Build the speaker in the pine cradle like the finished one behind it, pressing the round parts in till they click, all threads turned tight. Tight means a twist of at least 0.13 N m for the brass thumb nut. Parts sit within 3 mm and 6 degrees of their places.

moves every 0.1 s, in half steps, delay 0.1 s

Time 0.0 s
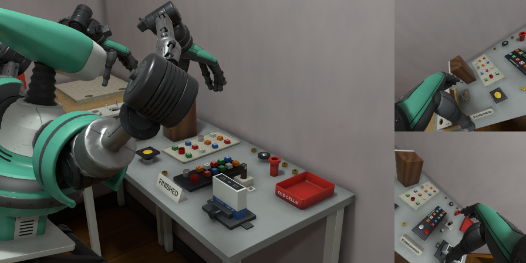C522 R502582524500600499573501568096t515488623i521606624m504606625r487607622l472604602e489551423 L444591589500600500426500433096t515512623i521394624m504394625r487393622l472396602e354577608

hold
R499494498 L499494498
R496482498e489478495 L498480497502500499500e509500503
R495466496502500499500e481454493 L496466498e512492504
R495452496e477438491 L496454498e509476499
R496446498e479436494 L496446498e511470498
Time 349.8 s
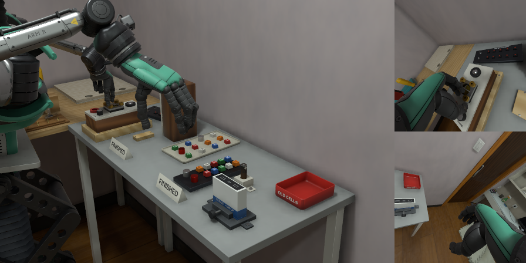C522 R487573443500600500598500480060t515509624i521584625m504584625r488585622l473587609e392543406 L422627641502600500512500401023t515473624i523434625m506434625r490459566l479461560e345561645

L502500499501398504500e582506500
L502500499498436504500
L500498500499476503500
hold
hold
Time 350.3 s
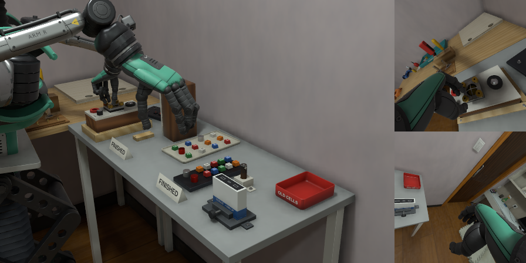C522 R488573443500600500598500480060t515509624i521584625m504584625r488585622l473587609e392543406 L422627641500600500572500431023t515473624i523434625m506434625r490459566l479461560e361563646

hold
hold
L503506501
L504510502
L504514502
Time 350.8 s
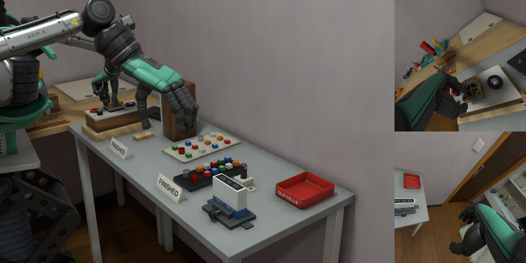C522 R488573443500600500598500480060t515509624i521584625m504584625r488585622l473587609e392543406 L422628641500600500572500431023t515473624i523434625m506434625r490459566l479461560e361563646

L501516502t500497500i500503500m500503500
Lt500495500i500505500m500505500
L497504499m500505500
Lt500496500i500505500m500505500
Lt500496500i500505500m500505500
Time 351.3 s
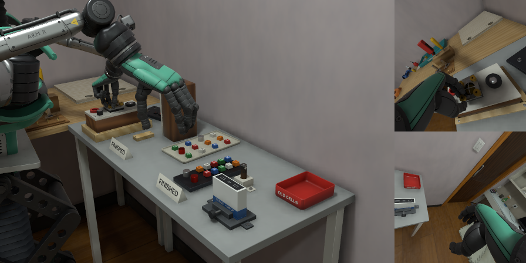C522 R487573443500600500598500480060t515509624i521584625m504584625r488585622l473587609e392543406 L422630641500600500572500431014t515468624i523439625m506439625r490459566l479461560e362564646

L500498500t500496500i500505500m500505500
L500498500499506498500t500499499i500501499m500501499
L500500500499544498500t501494498i499503499m500503498r500500499l500500499
L500500500500584500500t501488496i499505498m500505497r500500497l501500497
L497498499500604500500t501490497
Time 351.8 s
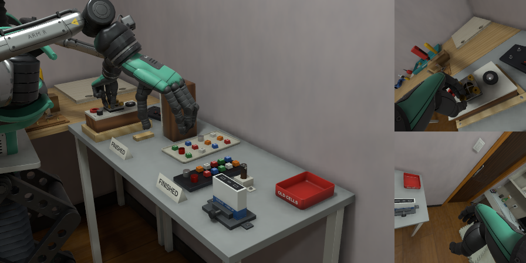C522 R488573443500600500598500480060t515509624i521584625m504584625r488585622l473587609e392543406 L422630641500600500556500417010t515467624i523441625m506442625r490459566l479461559e359564646

L497498499499608498500t501489497r500500497l501499497
L498498501499608498500t500488497i499506498m500505498r500500497l501499497
L500500500500608500500t500487496
L499500498500610500500r500500497l500500498
L499498498499608498500m500506497r500500497l500500498
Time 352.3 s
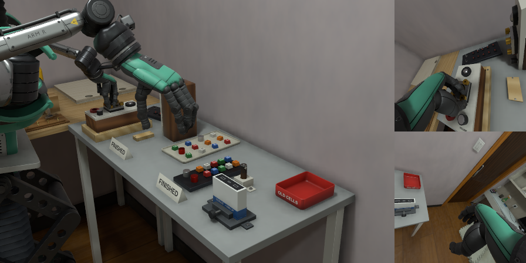C522 R487573443500600500598500480060t515509624i521584625m504584625r488585622l473587609e392543406 L422630641499600500461499408009t516465624i524441625m506442625r490460561l479460555e335561643

L499500498498604497500l500500498e416490460
L500500500498598497500i499507497r500499497l500499498
L500498500499588498500
L500498500499580498500
L500498500499574498500
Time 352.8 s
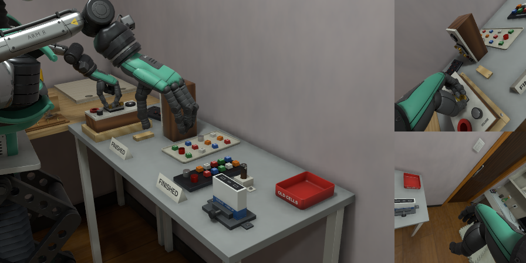C522 R487573444500600500598500480060t515509624i521584625m504584625r488585622l473587609e392544406 L422630642499600500404499473008t515465624i524442625m506441625r490459557l479459552e317558635

L500498500499574498500i498506498r499499499l500499499
L500498500499576498500
L499498498499580498500
L501498497500592500500
L502498499500604500500
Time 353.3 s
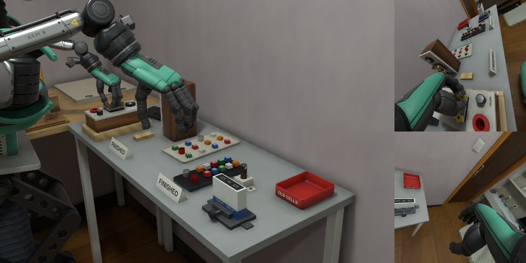C522 R487573443500600500598500480060t515509624i521584625m504584625r488585622l473587609e392543406 L422631642500600500409499542009t515465624i524441625m506441625r490458556l478458551e320558637

L502498499499608498500e581508535
L501498497499608498500
L499498498500610500500
L499498498500610500500
L500498500501610502500
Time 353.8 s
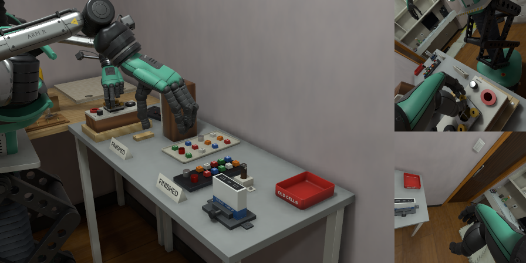C522 R487573444500600500598500480060t515509624i521584625m504584625r488585622l473587609e392543406 L422631642501600500485500599009t515465624i523442625m506442625r490458556l478458551e341561645

L501498497501610502500e590498505
L499500498501610502500
L499498498502604499500t500490497i499505499m500504498r500499500
L499498498503568501500t500496499i500502499m500502499e535496498
L499498498501528502500t499500500i500499500m500499500r500501500
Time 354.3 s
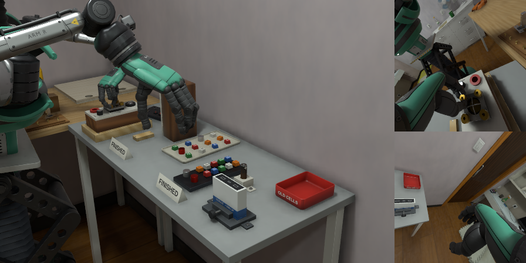C522 R488573443500600500598500480060t515509624i521584625m504584625r488585622l473587609e392542406 L422631641501600499572500569009t516466624i523441625m506442625r490458556l478458551e362562646

Lt499501500i500499500m500498500r500501500
L498500501t499501500i500498500m500498500
Lt500502500i500497500m500497500
Lt500505500i500495500m500494500r500500501l500500501
Li500495500m500493500r500500503l500501504
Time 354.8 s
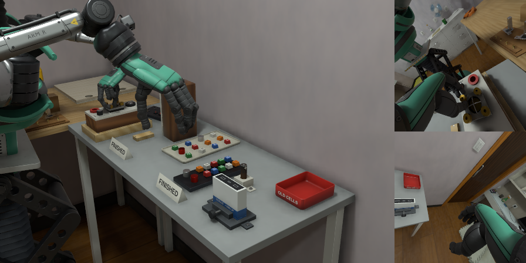C522 R487573443500600500598500480060t515509624i521584625m504584625r488585622l473587609e392543406 L422630641500600500576500565015t516469625i524438625m506439625r490458556l478458551e364562646

Lt499503500m500495500r500501504l501503504
L500494500m500498500r500501507l501502505
L500482500i500499500l500500503
L500476500502484499500r500500504l500500503
L498484501502444499500r500500502
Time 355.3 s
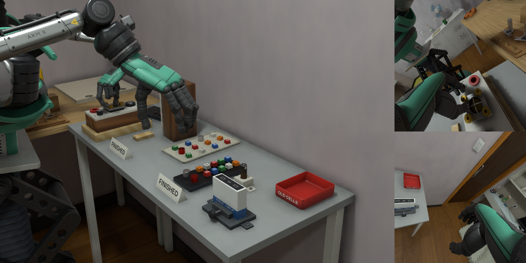C522 R487573443500600500598500480060t515509624i521584625m504584625r488585622l473587609e392543406 L422628641500600500575500566024t515473625i524434625m506433625r490460564l478460557e364561646

L498494501500408500500r500500502l501501502
L498500501498394501500e431496501
L497500499500390500500
L497498499500390500500l500500501
L497498499499390498500
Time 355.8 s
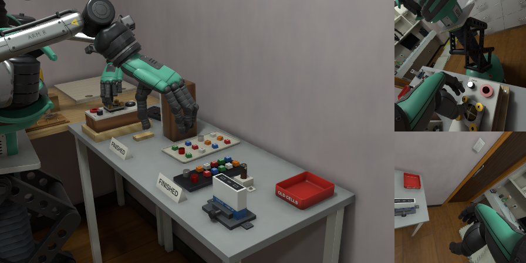C522 R488573444500600500598500480060t515509624i521584625m504584625r488585622l473587609e392543406 L422627642499600501499499600024t515473625i524434625m506433625r490460566l479461559e350561646

L497500499499390498500
L497500499500390500500
L499498498500390500500
L501498497501396497500
L499500496502406499500
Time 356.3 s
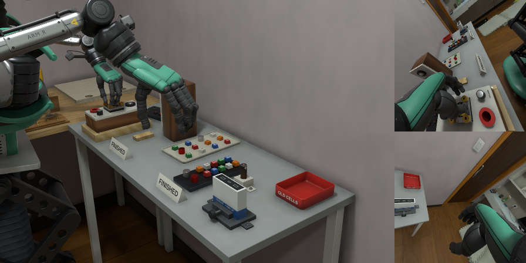C522 R487573443500600500598500480060t515509624i521584625m504584625r488585622l473587609e392543406 L421627642499600500415499553024t515473625i524434625m506433625r490460566l479461560e325559640

L498500497502414499500
L499498498502420499500
L502500499500422500500e482500491
L502500499500420500500
L502498499500416500500
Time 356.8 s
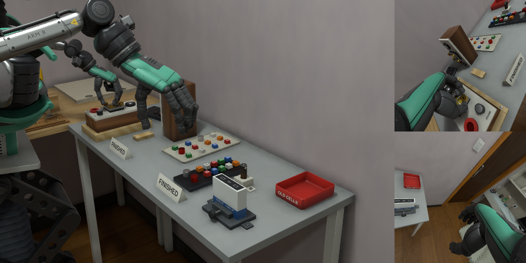C522 R487573443500600500598500480060t515509624i521584625m504584625r488585622l473587609e392543406 L421627641499600500402499480024t515473625i524434625m506433625r490460566l479461560e315557634

L502498499500412500500
L503498501502406499500
L504500502503398501500
L502500503501392502500
L501500502501390502500e614508541
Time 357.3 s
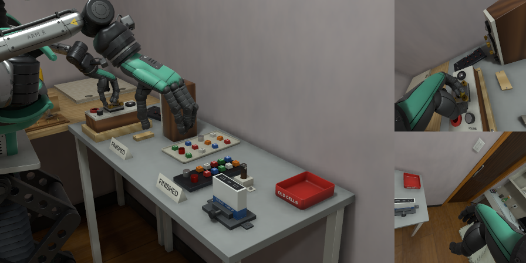C522 R487573443500600500598500480060t515509624i521584625m504584625r488585622l473587609e392543406 L422627641501600499451500413024t515473625i524434625m506433625r490460566l479461560e324559639

L500502500501390502500
L502498503502390503500
L502502499501390504500
L502500499499390503500
L502498499499410503500e567508499
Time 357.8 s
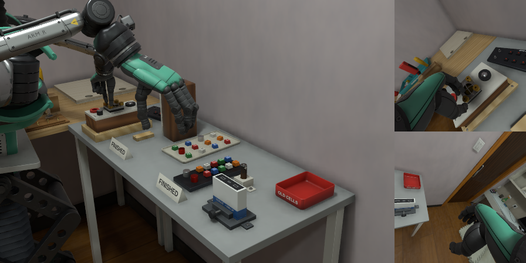C522 R487573443500600500598500480060t515509624i521584625m504584625r488585622l473587609e392543406 L422627641502600501548500412024t515473625i524434625m506433625r490460566l479461560e352562646

L500498500498454504500
L500498500499486503500
hold
hold
L500506500
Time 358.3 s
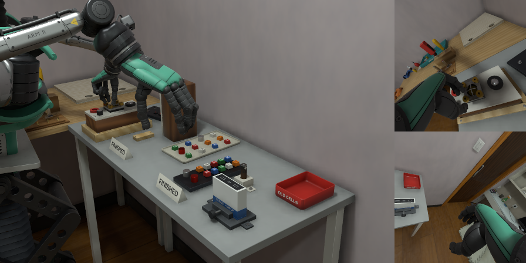C522 R487573443500600500598500480060t515509624i521584625m504584625r488585622l473587609e392543406 L422627641500600500573500431024t515473625i524434625m506433625r490460566l479461560e361563646

L503514501
L503518501
L500516500t500496500i500502500m500502500
Lt500494500i500504500m500504500
L498502501i500504500m500504500
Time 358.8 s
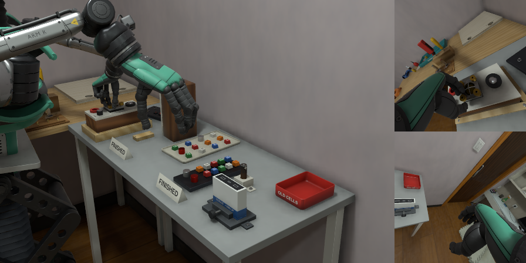C522 R488573443500600500598500480060t515509624i521584625m504584625r488585622l473587609e392543406 L423630641500600500572500431022t515471625i524435625m506434625r490460566l479461560e362564646

L498500501t500495500i500505500m500504500
Lt500495500i500505500m500504500
Lt500500499i500505500m500504500
L500500500500508500500t500500499i500505500m500504500
L498500501499544498500t500496499i500501500m500501500
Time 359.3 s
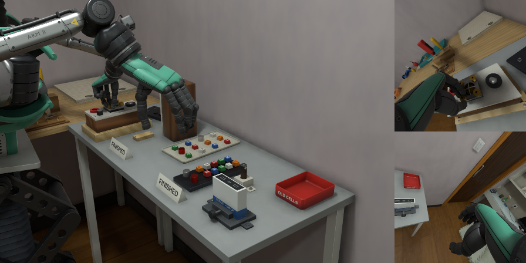C522 R488573443500600500598500480060t515509624i521584625m504584625r488585622l473587609e392543406 L422630641500600500572500431012t515467625i524441626m506440625r490460566l479461560e361565646

L497500499499584498500t501489498i499502499m500502499r500500498l500499499
L497500499500604500500t501484496i499504498m500504498r500500497l501500497
L497500499500608500500t501483495i499506498l501499497
L498500501500610500500i499507497m500505497r500500497
L498500501499610498500r500500497l501499497
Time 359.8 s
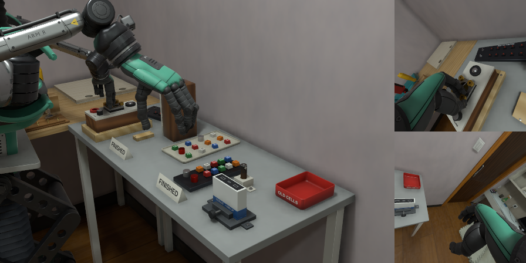C522 R488573443500600500598500480060t515509624i521584625m504584625r488585622l473587609e392543406 L422630641500600500499500400009t516465625i524441626m506440625r490460563l479461557e346563645

L498500501499608498500
L498498501499608498500r500500497l500500498
L498500501499604498500t500486495i498507498r500500497l500500498e420488462
L498500501499598498500
L500498500499588498500m499507498r500499497l500499498
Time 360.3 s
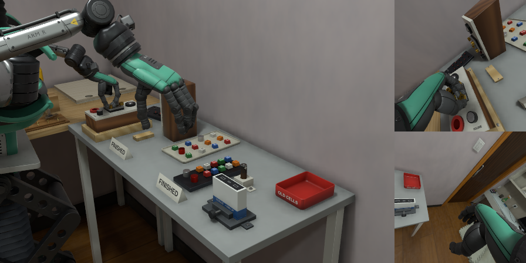C522 R487573443500600500598500480060t515509624i521584625m504584625r488585622l473587609e392543406 L421631641498600500416499445008t515464624i524441625m506440625r490460559l479460553e320559637

L501498502498580497500
L501500502498574497500
L500500500499574498500r500499499l500499499
L500498500500576500500
L502500499499580498500
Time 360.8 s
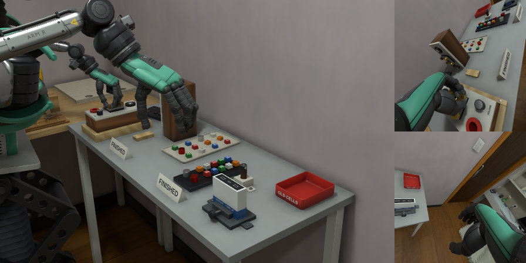C522 R487573443500600500598500480060t515509624i521584625m504584625r488585622l473587609e392543406 L421631642499600500401499513008t514464624i524441625m505440625r490458557l478459551e317557635

L502500499499592498500t502487496r499499499
L502498499499602498500
L502498499499608498500
L502498499499610498500e592512530
L501498497500610500500
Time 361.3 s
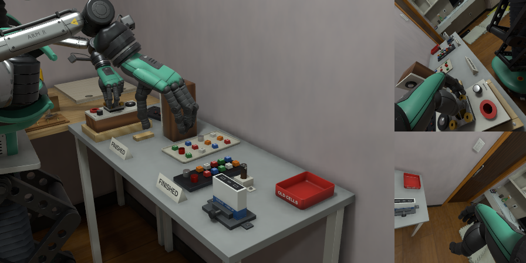C522 R487573444500600500598500480060t515509624i521584625m504584625r488585622l473587609e392543406 L422631642500600500448500585008t515465625i524442625m505441625r490457556l478458551e332561642

L501500497502610499500e596504518
L501500497501610502500
L501498497501610502500e588500506
L501500497501610502500
L499500498503604501500t500487496i499505498m501503498
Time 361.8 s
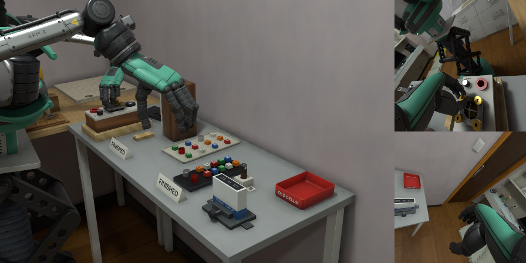C522 R488573444500600500598500480060t515509624i521584625m504584625r488585622l473587609e392543406 L422631642501600499544500590008t516466625i524442625m505442625r490457556l478458551e356562646

L499500498503570501500t500495498i500502499m500501499
L499500498501530502500t500501500i500499500m500499500e518494498
Lt500501500
Lt500501500i500498500m500498500
Lt500502500i500498500m500497500
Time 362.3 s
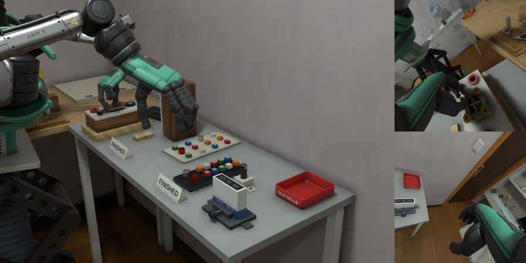C522 R487573443500600500598500480060t515509624i521584625m504584625r488585622l473587609e392543406 L422631641500600499577500564012t516468625i524441625m506441625r490457556l478458551e364562646

Lt499505500i500495500m500494500r500500501l500500501
Lt499506499i500494500r500500503l501502503
Lr500501504l500501503
L500492500m501498500r500502507l501502505
L500480500l500501503
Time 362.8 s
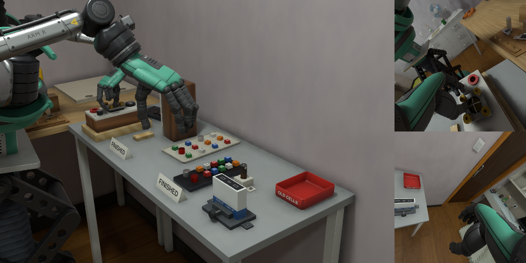C522 R487573443500600500598500480060t515509624i521584625m504584625r488585622l473587609e392543406 L422631641500600500577500564024t515473624i524434625m506435625r490458559l478460554e364562646

L500476500500476500500t500499500r500500504
L498486501500434500500r500500502l500500502
L497498502500402500500r500500502
L497500502500390500500
L497500499500390500500l501500501e416492496
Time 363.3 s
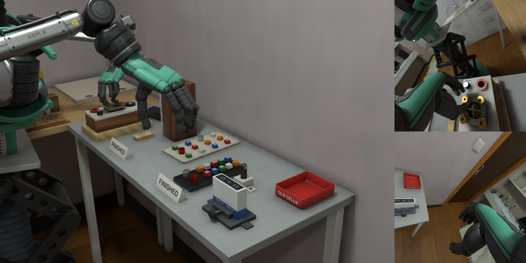C522 R488573443500600500598500480060t515509624i521584625m504584625r488585622l473587609e392543406 L422627641500600500535500594024t515473624i524434625m507434625r490460565l478461558e357562646

L499498498500390500500l501500501
L499498498499390498500
L497498499499390498500
L497500499502390499500
L498500497502390499500
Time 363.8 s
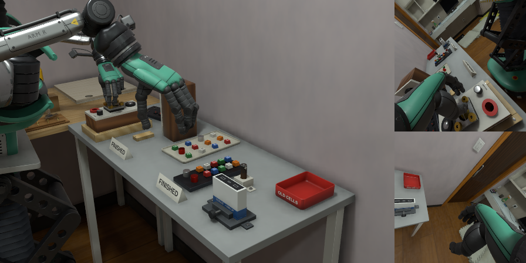C522 R487573443500600500598500480060t515509624i521584625m504584625r488585622l473587609e392543406 L421627642499600500439499580024t515473624i524434625m507434625r490460566l479461559e333560643

L501498497499396498500
L501500497500406500500
L499500498502416499500
L501498497502420499500e470500484
L501498497500422500500
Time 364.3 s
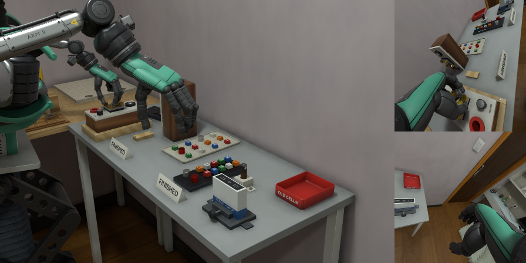C522 R487573443500600500598500480060t515509624i521584625m504584625r488585622l473587609e392543406 L421627641499600500400499505024t515473624i524434625m507434625r490460566l479461559e317557635

L502498499500424500500
L500502500500418500500
L503500501502412499500
L503500501502404499500
L501500502501396502500
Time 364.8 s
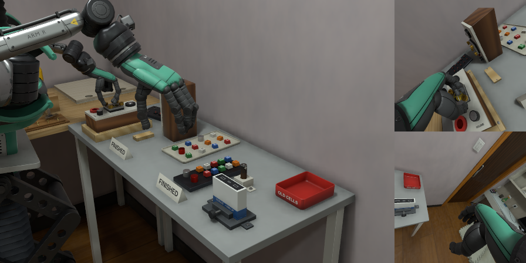C522 R487573443500600500598500480060t515509624i521584625m504584625r488585622l473587609e392543406 L421627641500600499424500435024t515473624i524434625m507434625r490460566l479461559e318558635

L503500501501390502500
L503500501501390502500
L503500501501390502500e617512530
L500500500501390504500
L500498500501390504500
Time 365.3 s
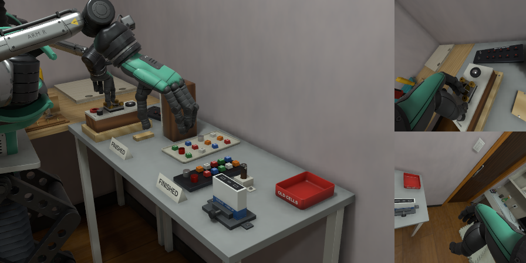C522 R488573443500600500598500480060t515509624i521584625m504584625r488585622l473587609e392543406 L422627641502600500513500401024t515473624i524434625m507434625r490460566l479461559e342562645

L502500499499390503500e586510503
L502500499499414503500
L502498499499456503500e535496498
hold
hold
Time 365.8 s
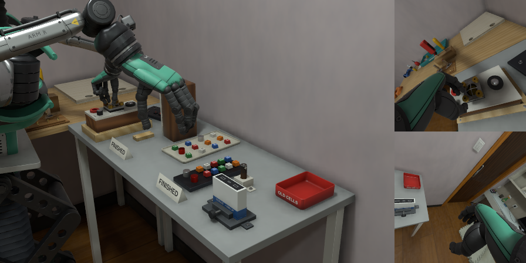C522 R488573443500600500598500480060t515509624i521584625m504584625r488585622l473587609e392543406 L422627641501600501574500433024t515473624i524434625m507434625r490460566l479461559e361563646

hold
hold
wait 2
L499500498
hold
hold
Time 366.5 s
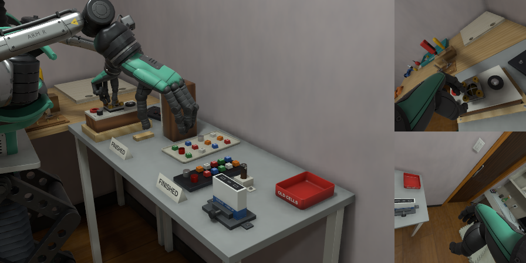C522 R487573443500600500598500480060t515509624i521584625m504584625r488585622l473587609e392543406 L422627640500600500574500432024t515473624i524434625m507434625r490460566l479461559e361563646

hold
L501506502
L502514503
L502518503
L501516502t500498500i500502500m500502500
L500510500t500496500i500504500m500504500
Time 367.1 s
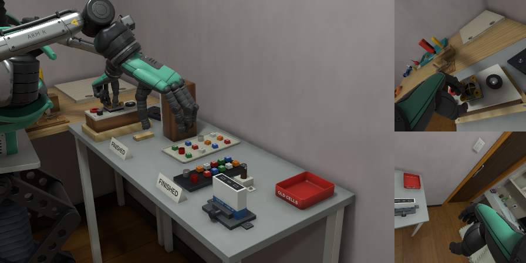C522 R487573443500600500598500480060t515509624i521584625m504584625r488585622l473587609e392543406 L423630641500600500574500432024t515473624i524434625m507434625r490460566l479461559e362564646

Li500504500
Lt500496500i500504500m500504500
L498498501t500497500i500505500m500504500
Lt500497500m500504500
Lt500497500i500505500m500504500
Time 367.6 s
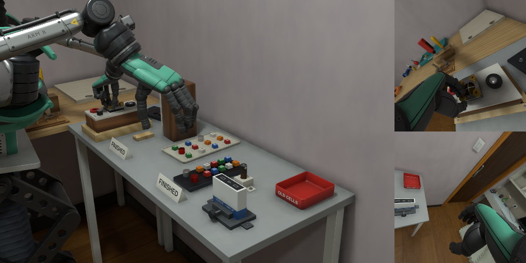C522 R487573443500600500598500480060t515509624i521584625m504584625r488585622l473587609e392543406 L422631641500600500574500432013t515468624i524440625m507439625r490460566l479461559e362564646

Lt500501500i500505500m500499500
Lt500499500i499501500m500501500
L500500500500506500500t500491497i499503498m499504498r500500499
L499500498498544501500t501484495i498506497m499508497r500500497l500500497
L499500498498586501500t501487496i499506498m500506497
